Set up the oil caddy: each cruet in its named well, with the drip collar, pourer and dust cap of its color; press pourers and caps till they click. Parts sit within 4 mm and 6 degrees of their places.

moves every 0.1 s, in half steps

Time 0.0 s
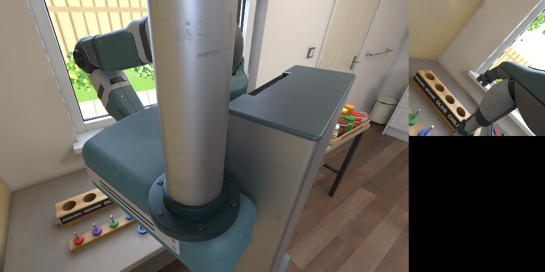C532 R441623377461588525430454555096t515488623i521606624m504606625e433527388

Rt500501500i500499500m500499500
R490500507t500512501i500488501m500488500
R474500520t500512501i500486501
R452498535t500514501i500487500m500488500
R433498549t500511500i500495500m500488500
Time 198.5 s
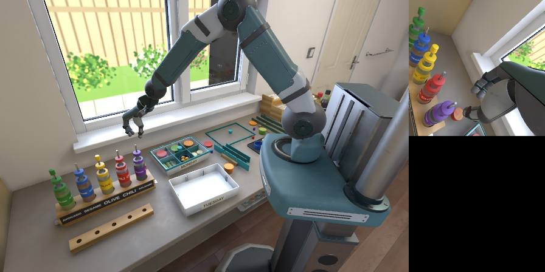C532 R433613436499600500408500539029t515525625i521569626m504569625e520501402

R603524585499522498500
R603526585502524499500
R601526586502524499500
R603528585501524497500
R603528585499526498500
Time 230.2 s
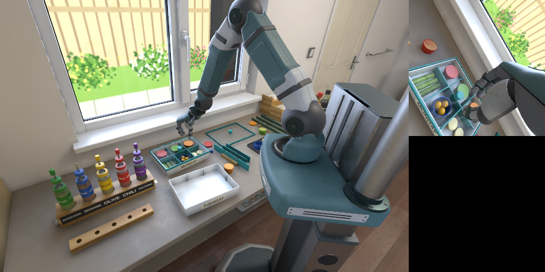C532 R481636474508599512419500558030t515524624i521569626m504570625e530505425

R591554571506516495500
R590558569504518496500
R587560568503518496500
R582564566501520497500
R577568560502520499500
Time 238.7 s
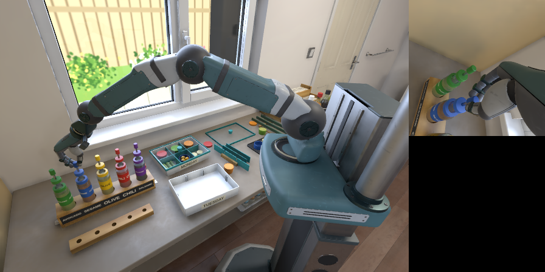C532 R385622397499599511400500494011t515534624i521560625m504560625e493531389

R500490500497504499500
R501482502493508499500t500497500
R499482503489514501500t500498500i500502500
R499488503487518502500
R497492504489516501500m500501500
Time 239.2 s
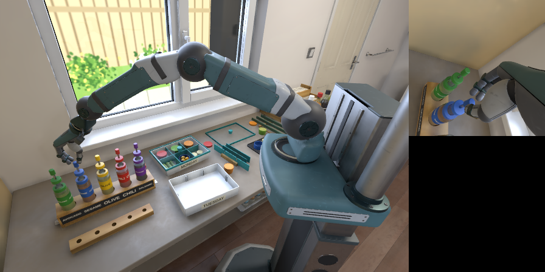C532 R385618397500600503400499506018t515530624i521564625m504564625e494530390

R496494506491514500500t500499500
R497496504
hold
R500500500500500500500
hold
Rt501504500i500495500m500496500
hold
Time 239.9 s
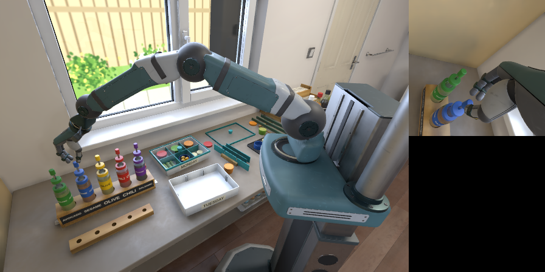C532 R384618398500600500401500510018t515530624i521563625m504564625e494530390

Ri500495500m500496500
Rt500503500i500495500m500496500
Rt500503500i500495500m500496500
Ri500495500m500496501
Rt500503500i500494499m500495500
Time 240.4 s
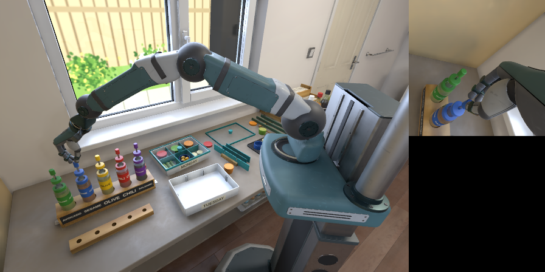C532 R384618398500600500401500510005t515536624i522555626m504557625e494530390

Rt500503501i500496500m500495500
R500502500t500503501m500495500
R500508500t500504500
R500512500t500502499i499498499m500499499
R502516499t500505498i499496499m501498499
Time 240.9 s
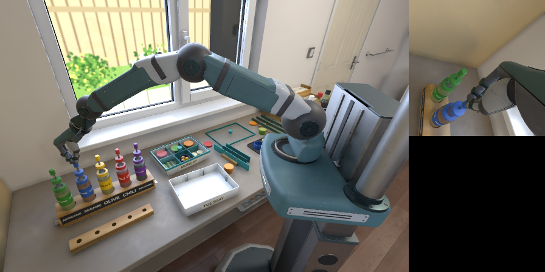C532 R384618398500600500401500510000t516539625i521551626m504552626e494531390

R500522500t500508497i499494498m501497498
R500526500
R500532500
R500536500
R500540500
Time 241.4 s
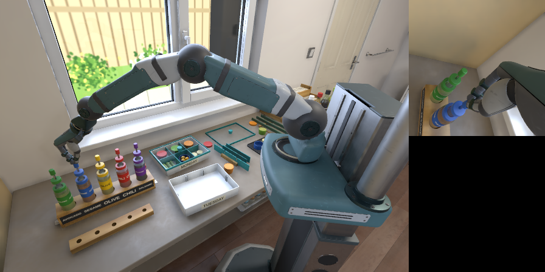C532 R384619398498600500401498510000t515539624i521550625m504552625e493531390

R502540499
hold
hold
R497504499m500497499
R502498499t500499500i500505501m500506501
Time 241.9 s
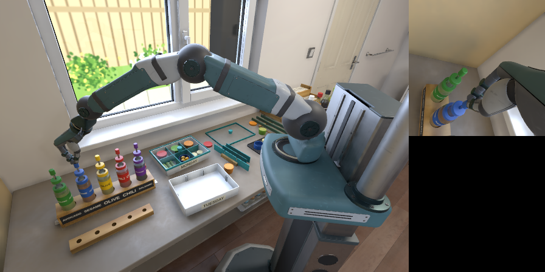C532 R384618398500600500401500510000t515540624i521550625m504552626e493531390

R514474502t500482501i501522502m500520501
R539446507500502500500t500471501i501530501m500530500
R567438514500504500500t500473500i500528499
R589450518500506500500m500514499
R602462521500506500500
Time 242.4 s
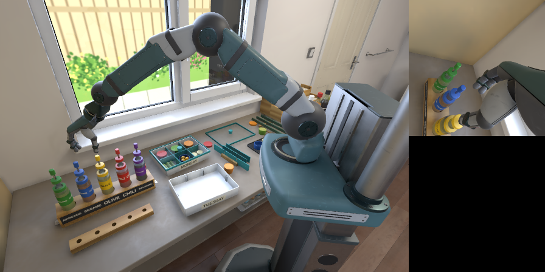C532 R400607401499600500401499514058t515510624i521583626m504583626e504514391

R607470523499506498500
R610476524499508498500
R610480524499508498500
R610484524501508497500
R605486522501508497500
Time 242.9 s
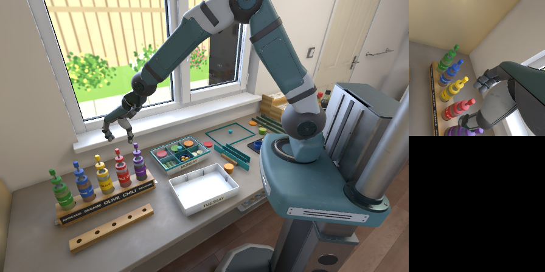C532 R429601408499600500402499521060t515509624i521584626m504584626e524495391

R590492520499508498500
R571496516499506498500
R546502513499504498500
R528508506499502498500
R512506505
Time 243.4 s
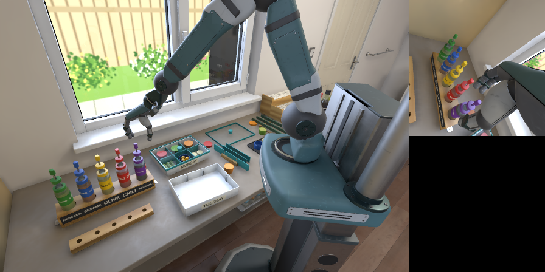C532 R443601411499600500403500525060t515509624i521584626m504584626e535489391

hold
R501500502
R500500500500500500500
R500500500
hold
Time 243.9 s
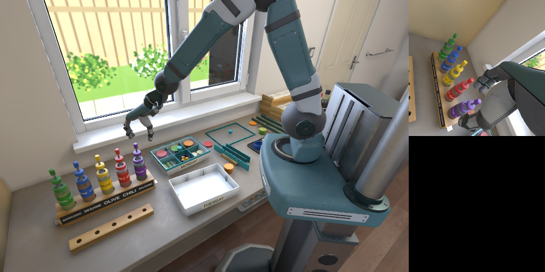C532 R443601411500600500403500525060t515509624i521584626m504584626e535489391

hold
hold
hold
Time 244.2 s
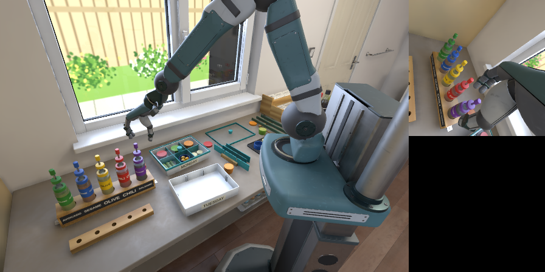C532 R443601411500600500403500525060t515509624i521584626m504584626e535489391

hold
hold
hold
hold
hold
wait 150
done
